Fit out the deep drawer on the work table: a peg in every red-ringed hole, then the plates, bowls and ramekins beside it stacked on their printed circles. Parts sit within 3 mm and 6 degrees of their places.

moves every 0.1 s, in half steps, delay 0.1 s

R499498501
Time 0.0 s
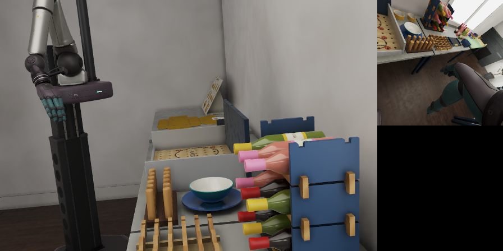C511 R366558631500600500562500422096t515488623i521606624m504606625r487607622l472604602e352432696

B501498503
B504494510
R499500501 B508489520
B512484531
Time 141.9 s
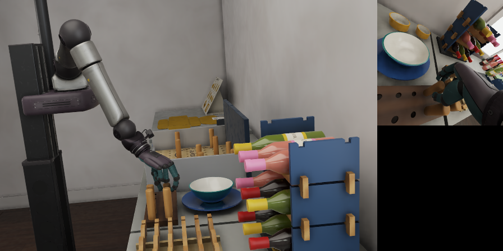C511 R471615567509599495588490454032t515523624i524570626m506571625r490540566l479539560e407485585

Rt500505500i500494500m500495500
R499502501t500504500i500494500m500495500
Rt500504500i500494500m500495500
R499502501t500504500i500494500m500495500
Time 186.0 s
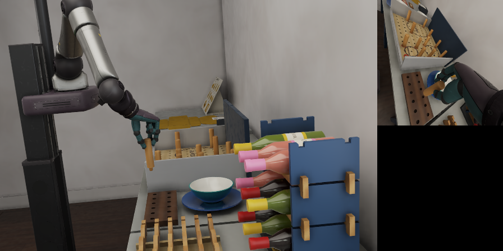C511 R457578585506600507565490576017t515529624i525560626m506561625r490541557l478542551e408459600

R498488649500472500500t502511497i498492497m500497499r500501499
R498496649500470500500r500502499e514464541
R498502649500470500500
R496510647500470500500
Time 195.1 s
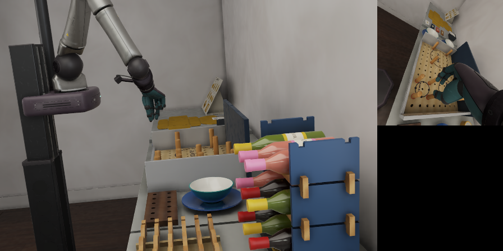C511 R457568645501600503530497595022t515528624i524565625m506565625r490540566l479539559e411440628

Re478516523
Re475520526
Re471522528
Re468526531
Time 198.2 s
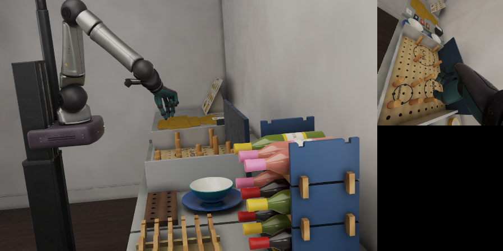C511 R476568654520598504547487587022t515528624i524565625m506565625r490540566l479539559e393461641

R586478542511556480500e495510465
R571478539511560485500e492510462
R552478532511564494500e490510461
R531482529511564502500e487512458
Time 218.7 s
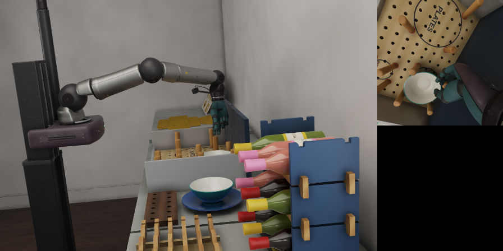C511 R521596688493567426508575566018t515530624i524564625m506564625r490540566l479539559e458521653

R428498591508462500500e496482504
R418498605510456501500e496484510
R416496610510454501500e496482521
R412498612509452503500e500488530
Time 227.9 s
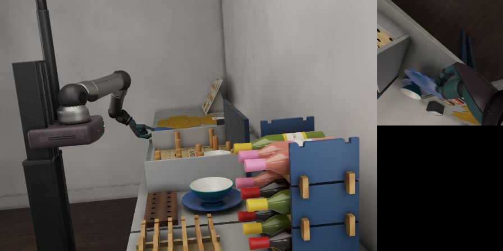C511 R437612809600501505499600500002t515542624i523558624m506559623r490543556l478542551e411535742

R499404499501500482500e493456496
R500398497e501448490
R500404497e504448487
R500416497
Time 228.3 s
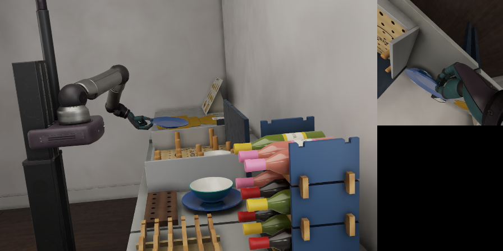C511 R437597809600494505506600500002t515542624i523559624m506560624r490543556l478542551e411526740

R497440497500500497500
R499464499
hold
R500492497t501523489
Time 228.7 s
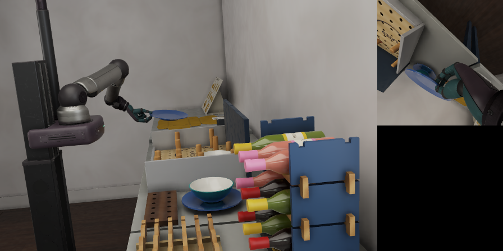C511 R437590809600494505506600500002t515542624i523559624m506560624r490543556l478542551e411522739

hold
R498496496500500494500
hold
hold
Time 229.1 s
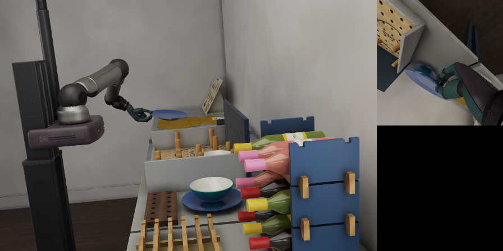C511 R437590809600493505507600500002t515542624i523559624m506560624r490543556l478542551e411521739

R508496480500502494500
R520496458500504494500
R536496429500506494500
R547498409500508492500e547470462
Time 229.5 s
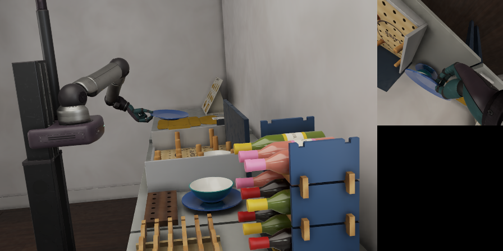C511 R440590804600492504508600499002t515542624i523559624m506560624r490543556l478542551e414519736

R556498393500510492500e554468454
R560498386498512490500e556470449
R561496382497512492500t500524488m500490497e551464446
R563498381497512492500e546464445
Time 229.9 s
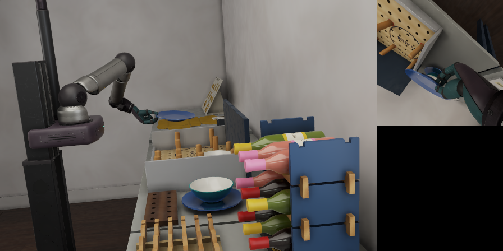C511 R451590784599489498511599498003t515542624i523559624m506560624r490543556l478542551e423513728

R561498379497512492500e543466445
R561498379498512490500
R561498379498512490500
R564498379498512490500
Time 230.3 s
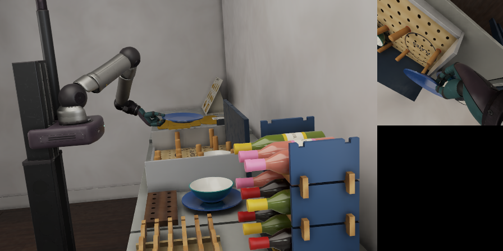C511 R460590767599486493514599496002t514543623i523559624m506561624r490543556l478542551e430507719

R563504381497512492500e536480444
R560516383497512492500
R552538398497510492500
R541556418
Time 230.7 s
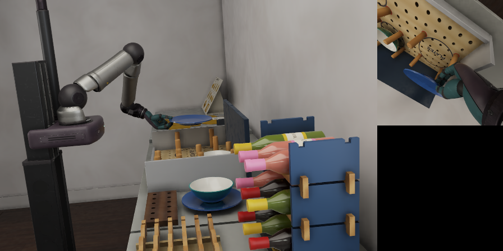C511 R470592749598482487517598494002t514543623i523559624m506561624r490543556l478542551e436505710

R525564447497504494500
R512560470t502523489e522548509
R504540484e514536508
R501520493500502497500e509522505
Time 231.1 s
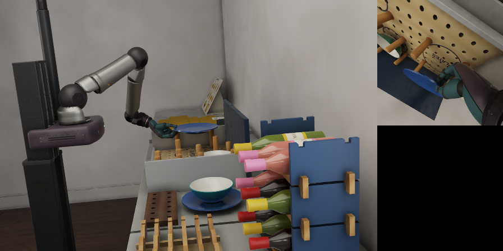C511 R474602742597481485518598492003t514542624i523559624m506561625r490543556l478542551e439511711

hold
hold
hold
hold
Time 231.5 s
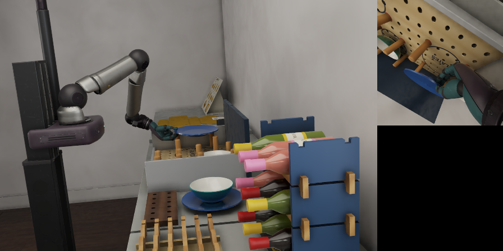C511 R474603742597481484518598493003t514542624i523559624m506561625r490543556l478542551e440512711

hold
R492506500
R486516503
R485532505501500501500
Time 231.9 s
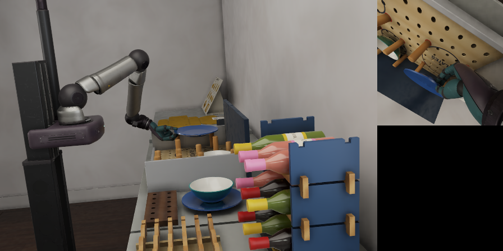C511 R473604742597481484518598493003t514542624i523559624m506561625r490543556l478542551e440513712

R490544502502500510500
R494552500503500517500
R497556497505500521500
R500548497506500525500e525516474
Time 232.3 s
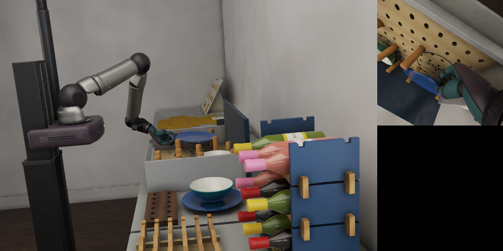C511 R472613743598490484509599494003t514542624i523559624m506561625r490543556l478542551e441517712

R503536497505502530500
R503524497508502535500
R506516497508502541500
R506512497511500543500
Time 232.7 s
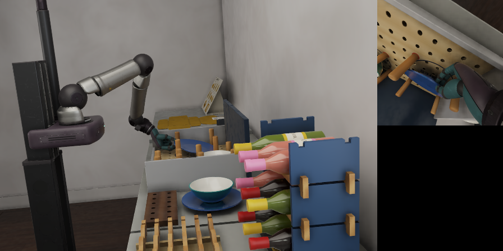C511 R473619743598510483489599498001t514544623i523559624m506561625r490543556l478542551e446517705

R506510497511500546500e533484424
R508508497511500546500
R508506497512502549500
R511506497512502549500t502519491i499490496m499489495
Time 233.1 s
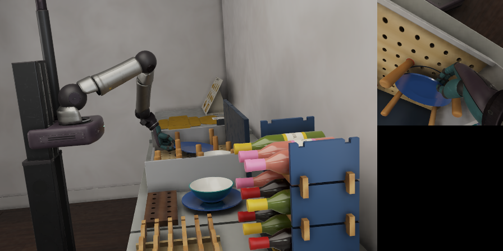C511 R472622743592537484463593504000t514547622i523560625m506560625r490543556l478542551e451514693

R511506497511500546500
R511504497511500543500
R511504497510500542500t502516492e526528434
R511502497508500535500
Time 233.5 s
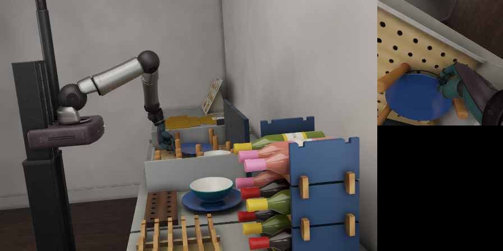C511 R473624743579560486441580509000t514548621i524561625m505561625r490543556l478542551e455515682

R510502495508500527500
R508500497505500515500t502513494i498487496m500486494
hold
R499500499
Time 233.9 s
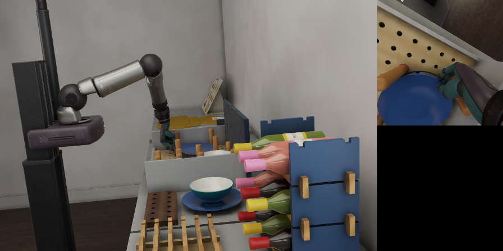C511 R474625742571569488432572511000t514548621i524561625m506561626r490543556l478542551e457519676

hold
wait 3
R500498503
R502498507
R503498508
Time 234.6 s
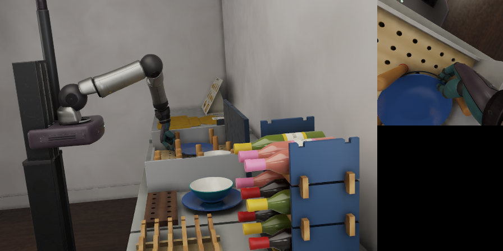C511 R474625743571569488431572511000t514548622i524561625m506560626r490543556l478542551e457519677

hold
hold
R499498499t503513494i498487495m499486492
hold
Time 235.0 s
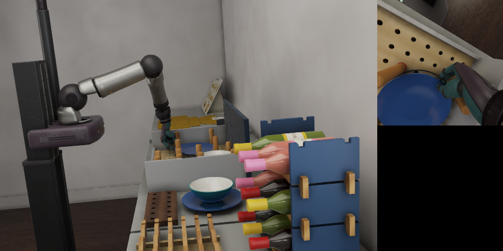C511 R475625744571569488432572511000t514548622i523561625m505560625r490543556l478542551e457519677

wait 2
R499500499500500508500
R500502497502500516500
R501502499504500525500
R503504497507500531500
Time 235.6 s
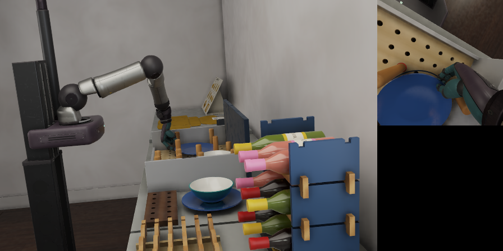C511 R475625744567573488428568512000t514547622i523561625m505560625r490543556l478542551e458521676

R503504497505500530500
R503504497505500524500
R501502499505500515500t503512495
hold
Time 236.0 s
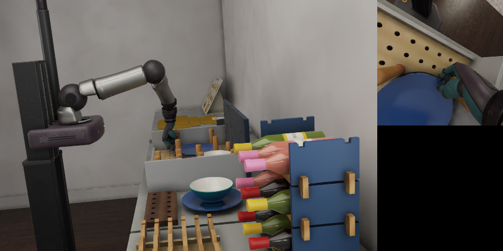C511 R475627744556582491419557513000t514548621i524561625m505560626r490543556l478542551e459526672

R499500499
R499500499500500503500
hold
hold
R497500497500500506500t501506498i499493497m501492496
